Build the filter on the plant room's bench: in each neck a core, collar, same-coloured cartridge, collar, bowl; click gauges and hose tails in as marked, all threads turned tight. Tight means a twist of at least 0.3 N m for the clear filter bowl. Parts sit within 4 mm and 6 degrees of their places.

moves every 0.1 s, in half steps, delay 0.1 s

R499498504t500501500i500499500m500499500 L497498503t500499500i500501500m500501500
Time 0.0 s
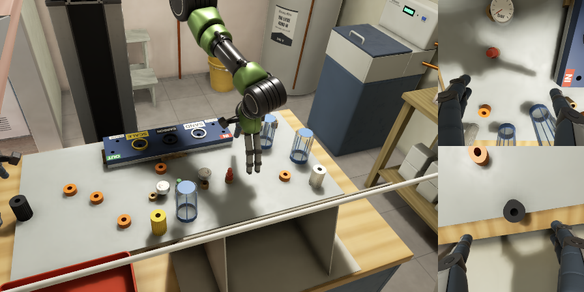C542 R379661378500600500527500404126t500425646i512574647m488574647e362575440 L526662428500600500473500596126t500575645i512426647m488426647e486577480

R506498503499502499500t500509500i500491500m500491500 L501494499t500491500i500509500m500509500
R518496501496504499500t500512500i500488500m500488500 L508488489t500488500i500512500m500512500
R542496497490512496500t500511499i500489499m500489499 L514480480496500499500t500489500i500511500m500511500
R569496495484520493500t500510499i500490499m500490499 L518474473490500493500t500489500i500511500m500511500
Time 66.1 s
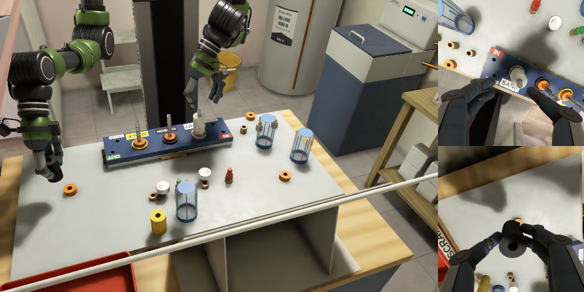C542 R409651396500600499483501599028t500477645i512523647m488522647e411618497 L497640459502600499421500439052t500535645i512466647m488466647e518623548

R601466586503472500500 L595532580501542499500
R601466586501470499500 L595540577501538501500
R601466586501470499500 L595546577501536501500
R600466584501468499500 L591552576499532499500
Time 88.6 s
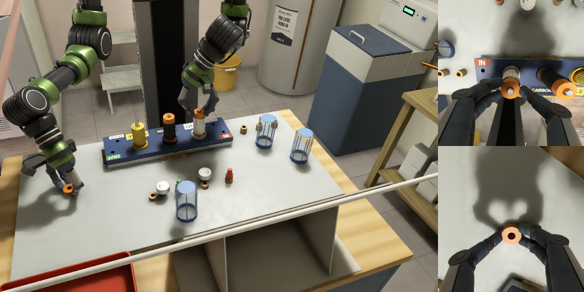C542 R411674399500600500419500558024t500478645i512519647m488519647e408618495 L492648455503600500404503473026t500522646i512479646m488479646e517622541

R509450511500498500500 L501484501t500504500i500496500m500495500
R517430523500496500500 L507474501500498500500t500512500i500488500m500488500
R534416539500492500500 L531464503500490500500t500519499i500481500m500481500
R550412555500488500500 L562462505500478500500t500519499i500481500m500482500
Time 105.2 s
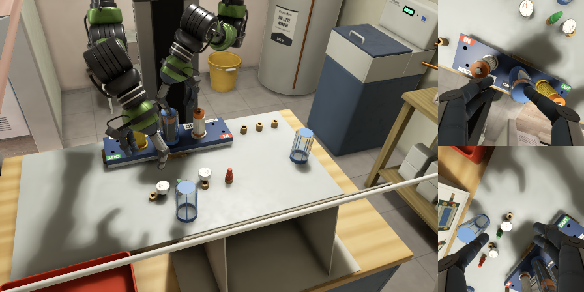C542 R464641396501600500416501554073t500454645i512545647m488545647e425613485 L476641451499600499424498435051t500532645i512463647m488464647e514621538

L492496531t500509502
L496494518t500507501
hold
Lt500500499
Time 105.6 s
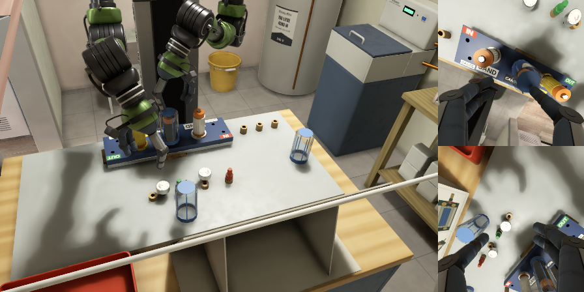C542 R463641396501600499416501554073t500454645i512545647m488545647e425613485 L475641454500600500423500436060t500541647i512463647m488464647e514622540

Lt500497499
hold
L500500503
L501506504
L504512510
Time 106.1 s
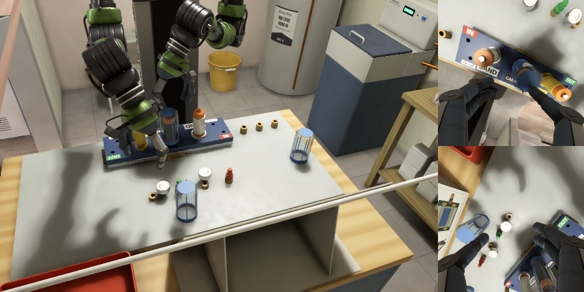C542 R463641396501600499416501554073t500454645i512545647m488545647e425613485 L475641454500600500423500436058t500538646i512463647m488464647e514621540

L509512523
L514510534
L526510534t500498500
L537508525t500496500
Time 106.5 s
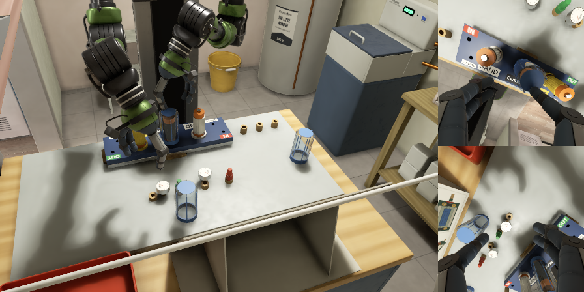C542 R463641396501600500416501554073t500454645i512545647m488545647e425613485 L476641456499600499423499436060t500541645i512463647m488464647e515622543

L544508507
L545508488t500494500
L535508470t500494500
L524508459t500495500
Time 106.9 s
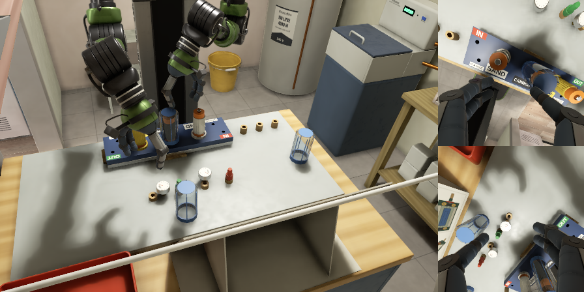C542 R463641396501600499416501554073t500454645i512545647m488545647e425613485 L482642458499600499423498436059t500540645i512463647m488464647e516622546

L504508456t500496500
L487508459
L470506470t500499501
L460506483t500502502
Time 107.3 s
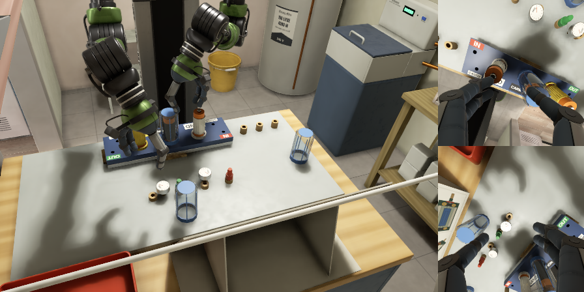C542 R463641396501600499416501554073t500454645i512545647m488545647e425613485 L483642451499600499423499436053t500533644i512463647m488464647e515621540

L455506500t500505502
L456508519t500508502
L463508537t500509501
L478508548t500509501
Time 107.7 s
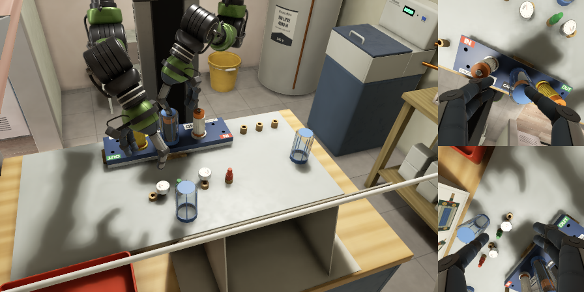C542 R464641396501600500416501554073t500454645i512545647m488545647e425613485 L477642449499600499423499436051t500532645i512463647m488464647e513621537

L495508551t500508501
L512508548
L530508538
L541508527
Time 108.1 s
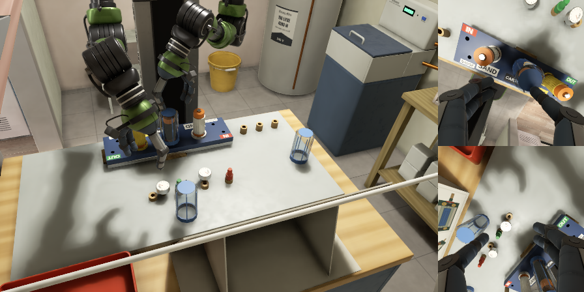C542 R463641396501600500416501554073t500454645i512545647m488545647e425613485 L475642456499600499423498436061t500542646i512463647m488464647e515622543

L547508507t500496500
L547508490t500493500
L538508473t500492499
L527508462t500491499
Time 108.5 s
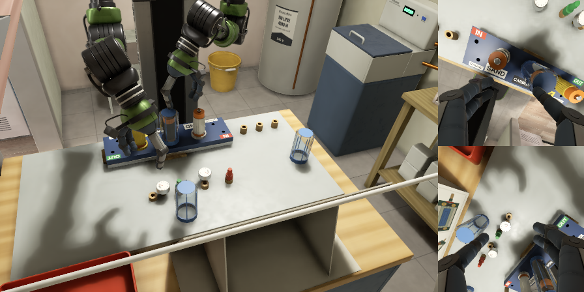C542 R463641396501600499416501554073t500454645i512545647m488545647e425613485 L482642458498600499423498436063t500544646i512463647m488464647e516622545

L507508456
L491506458t500493500
L474506472
L466504486t500499501
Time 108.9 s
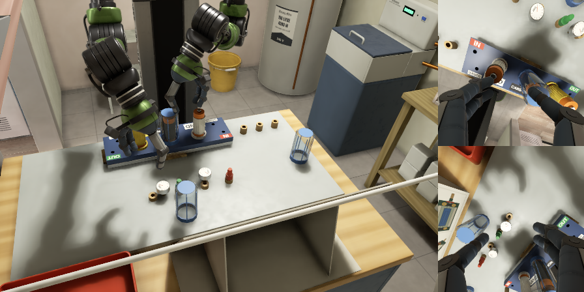C542 R463641396501600499416501554073t500454645i512545647m488545647e425613485 L483642452499600500423499436055t500535645i512463647m488464647e515622540

L470498496
L479490502t500507502
L470488499t500508502
L459490493t500506501
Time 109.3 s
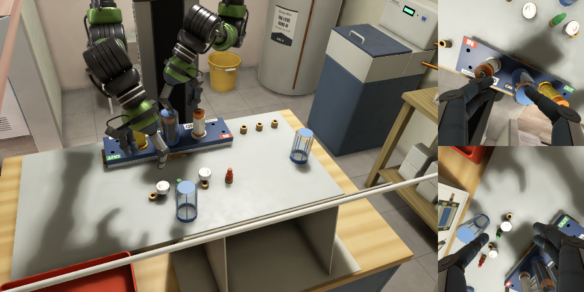C542 R464641396501600500416501554073t500454645i512545647m488545647e425613485 L479642449500600500423500436052t500533645i512463647m488464647e514621537

L456494490t500503500
L465500490t500501499
L479510496
L490520499
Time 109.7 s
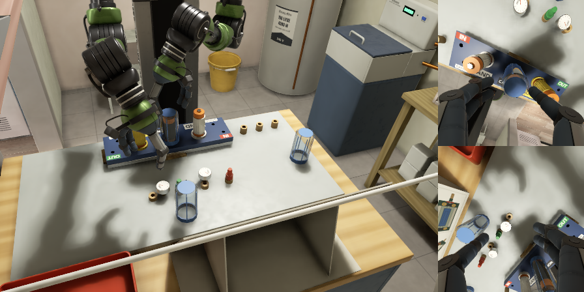C542 R463641396501600499416501554073t500454645i512545647m488545647e425613485 L472640448500600500423500436058t500538646i512463647m488464647e511620534

L499526501
L501528501
L503520503
hold
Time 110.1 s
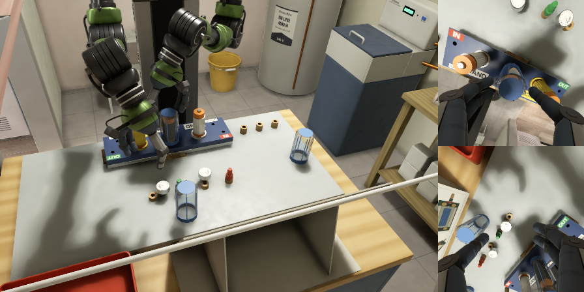C542 R463641396501600499416501554073t500454645i512545647m488545647e425613485 L471645447500600500423500436058t500538645i512463647m488464647e511620534

L500502503
hold
hold
L500500503499502499500t500495500i500505500m500505500
L500500503499506499500
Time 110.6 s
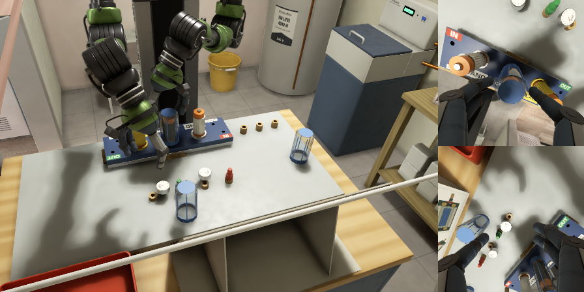C542 R463641396501600500416501554073t500454645i512545647m488545647e425613485 L471646447500600500423500436058t500538645i512463647m488464647e512620535

L500498503499512499500t500495500i500505500m500505500
L500498503500522500500t500501500i500505500m500505500
L500498503500548500500t500501500i500505500m500501500
L501500501500576500500t500496499i500503499m500503499
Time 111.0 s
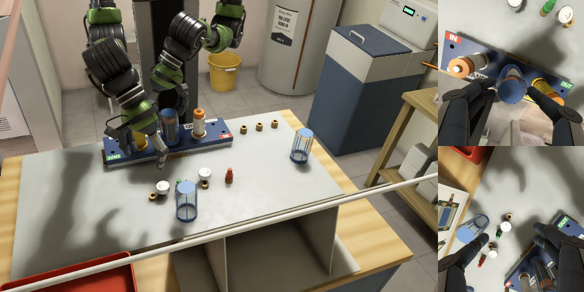C542 R463641396501600500416501554073t500454645i512545647m488545647e425613485 L471646447501600500419500441050t500535646i512468647m488468647e512620535

L500500500500596500500t500487497i500507498m500507498
L500498500500598500500t500481495i500511497m500512497
L500498500501570501500t500480495i500513497m500513497
L500498500501538501500t500481496i500514497
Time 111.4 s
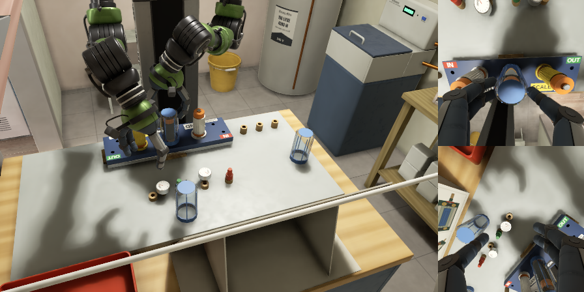C542 R463641396501600499416501554073t500454645i512545647m488545647e425613485 L471646447501600499400501492048t500534645i512469646m488469646e511618527

Lt500482496
hold
hold
L501498501500538500500
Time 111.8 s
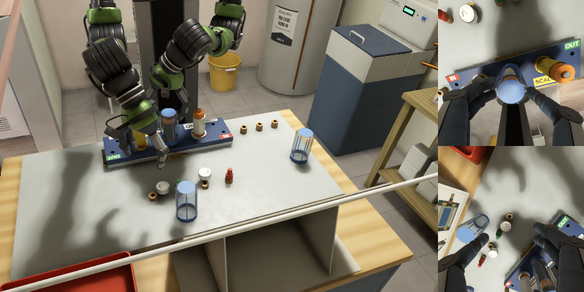C542 R463641396501600499416501554073t500454645i512545647m488545647e425613485 L471646447500600500400500502048t500534645i512469646m488469646e511618526

L501498501500568500500
L500498500499566501500
L500498500499540501500
hold
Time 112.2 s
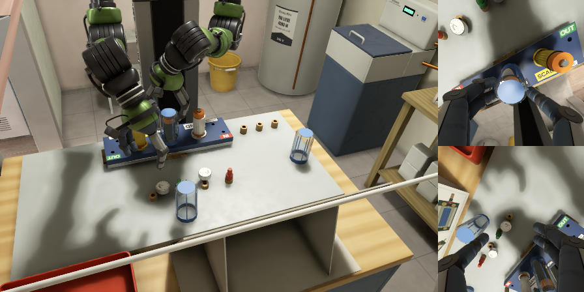C542 R463641396501600499416501554073t500454645i512545647m488545647e425613485 L471646447500600500404500528047t500533645i512469646m488470646e510616522

hold
hold
R508496497500498500500 Lt500487498i500511498m500509499
R518494493500492500500 L500500500t500496499i500504499m500503499
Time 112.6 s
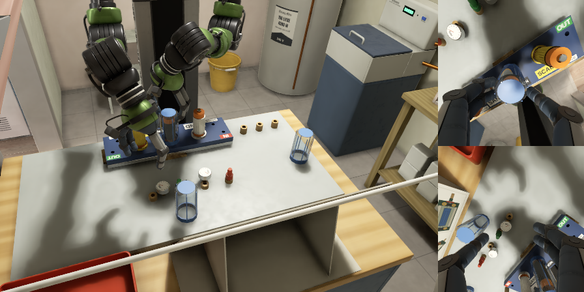C542 R463641396501600499416501554073t500454645i512545647m488545647e425613485 L471646448500600500405500532047t500533645i512469646m488470646e510616522

R541500484501482501500 Lt500501500i500499500m500499500
R562512474501474501500 L500496500t500502500i500498500m500498500
R582522463500466500500 L500486500496504501500t500503500i500497500m500497500
R592530458500462500500 L503474503494500503500t500504500i500496500m500496500
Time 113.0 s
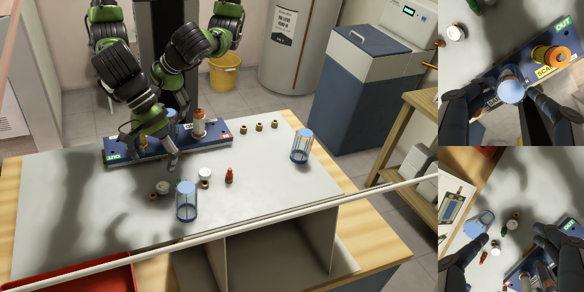C542 R471642393500600500411500545073t500454645i512545647m488545647e427610481 L471646447500600499406500534052t500536645i512466647m488467646e510616521

R587528463500462500500 L517464508494490503500t500506500i500494500m500492500
R575524470499468501500 L534460514499478501500t500504501i500495500
R554516480497476500500 L551466517503466500500m500496500
R538510487499484499500 L559478517506458497500
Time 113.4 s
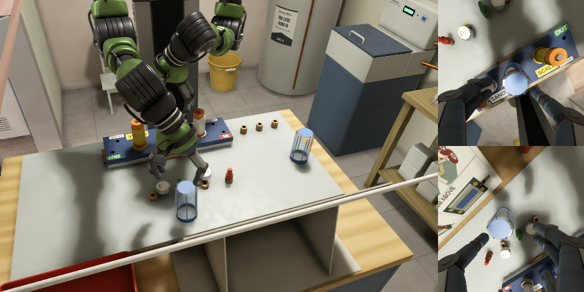C542 R486647386499600500403499524073t500454645i512545647m488545647e436600469 L476640448499600497403500524064t500542645i512461647m488460646e511617524

L564490518506454497500
L565496517504452499500
R501500501 L565500519501452499500
L567502518500452500500
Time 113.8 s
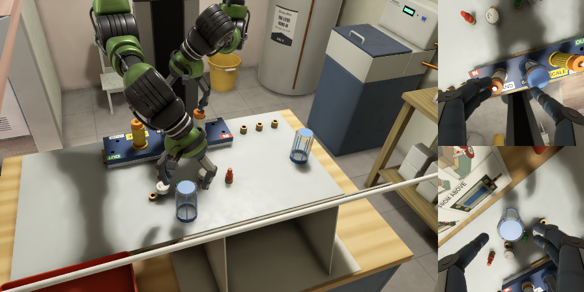C542 R489648385500600500402500520073t500454645i512545647m488545647e437599468 L486638451500600500400500500064t500542646i512460647m488460646e514619528

L565504519500452500500
L565504519500452500500
L565504519499452499500
L564504518499452499500
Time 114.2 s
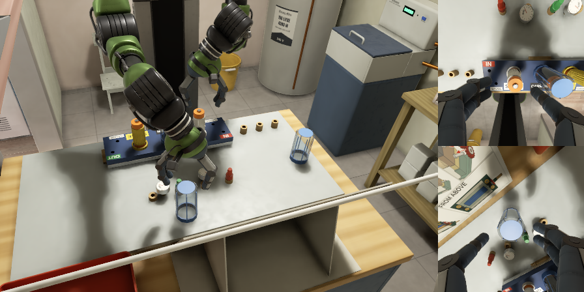C542 R489648385500600500402500520073t500454645i512545647m488545647e437599468 L498639454500600500405500468064t500542646i512460647m488460646e518621538

L562504517499452499500
L562504517500452500500
L562504517500452500500
R499498501 L561504518500452500500
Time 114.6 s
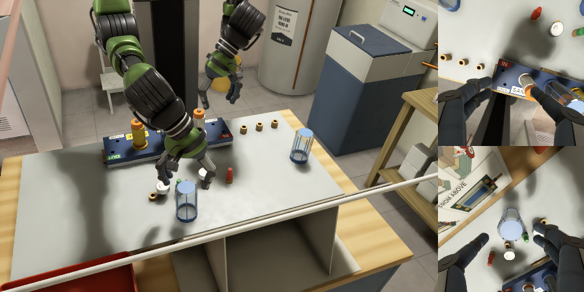C542 R489648385500600500402500520073t500454645i512545647m488545647e437599468 L508640457500600500416500445064t500542646i512460647m488460646e519622543

L561504518499452499500
L559504517499454499500
L552504515499460499500
L542502511500466500500
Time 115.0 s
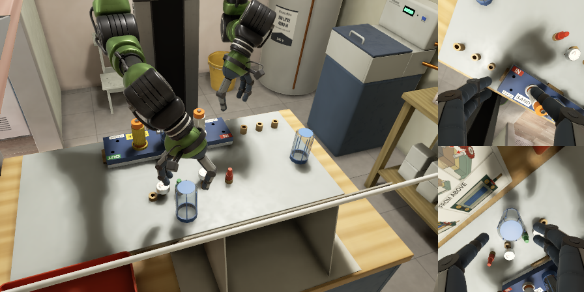C542 R489648385500600500402500520073t500454645i512545647m488545647e437598468 L519641459500600499435499424064t500542646i512460647m488460646e520623550

L530502510501476499500
L518500507501484499500
L510500504
L503498503499496499500
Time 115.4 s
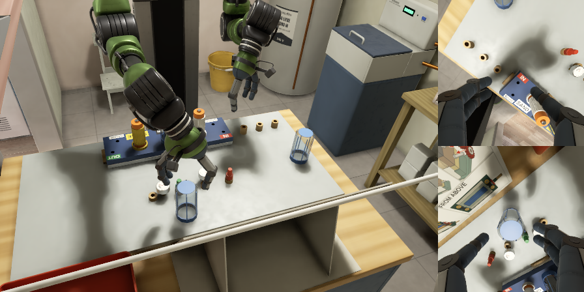C542 R489648385500600500402500520073t500454645i512545647m488545647e437598468 L524641461500600500447500415064t500542646i512460647m488460646e519623553

L500498503
hold
hold
hold
hold
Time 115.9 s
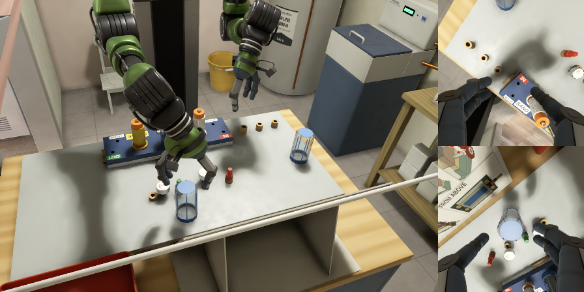C542 R489648385500600500402500520073t500454645i512545647m488545647e437598468 L524641461500600499447500415064t500542646i512460647m488460646e519623553

hold
R497498500
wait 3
R499518504t500504500i500496500m500496500
R499534504500498500500t500505500m500495500
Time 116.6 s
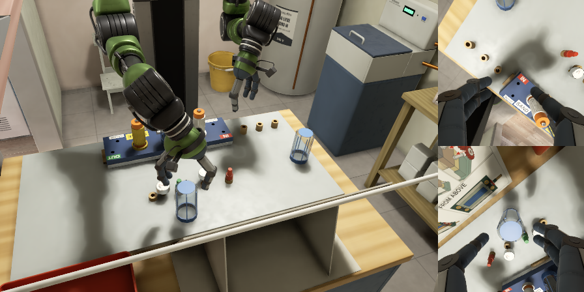C542 R489648384500600500402500520073t500454645i512545647m488545647e437598467 L524641461500600499447500415064t500542646i512460647m488460646e519623553

R500544506t500505500i500495500
R499538504t500505500i500495500m500495500
R499524504t500505500i500495500m500495500
Rt500505500i500495500m500495500
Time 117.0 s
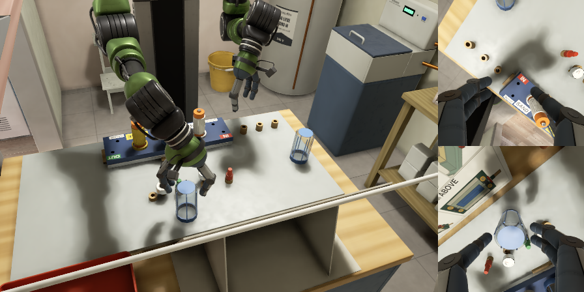C542 R489655385500600501402500519061t500460645i512539647m488539647e437599468 L524641461500600499447500415064t500542646i512460647m488460646e519623553

Rt500505500i500495500m500495500
R499498501t500505500i500495500m500495500
Rt500505500i500495500m500495500
Rt500499500i500499500m500495500
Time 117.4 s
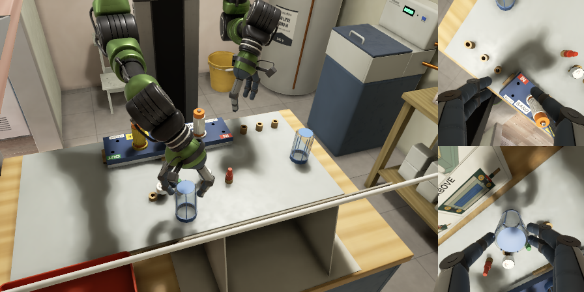C542 R489656385500600500402500519051t500465646i512534647m488532647e437599468 L524641461500600499447500415064t500542646i512460647m488460646e519623553

R499496501t500501500m500499500
R499492501t500508499i500494499m500495499
R499482501t500515497i500489498m500491498
R497470506t500518495i500486497m500487497
R489446517
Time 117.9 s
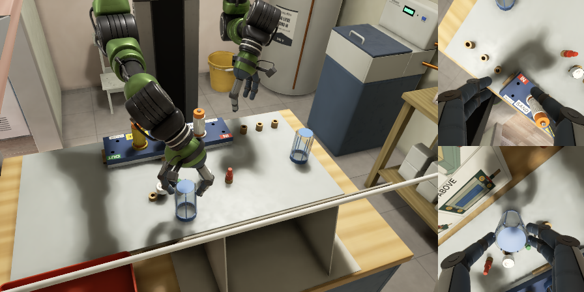C542 R489654385500600500402500519048t500467645i512533647m488532647e437599468 L524641461500600500447500415064t500542646i512460647m488460646e519623553

R478428534t500517496i500485497m500486497
R462416555t500516496
R448416575500498500500
R437424592
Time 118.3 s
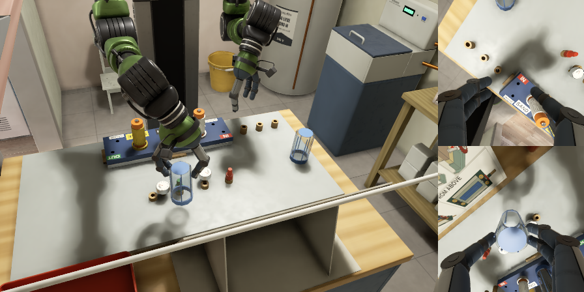C542 R484643391500600500402500519047t500468645i512533647m488532647e435602472 L524641461500600500447500415064t500542646i512460647m488460646e519623553

R431432601500498500500
R427442605
R426448607
R424454608
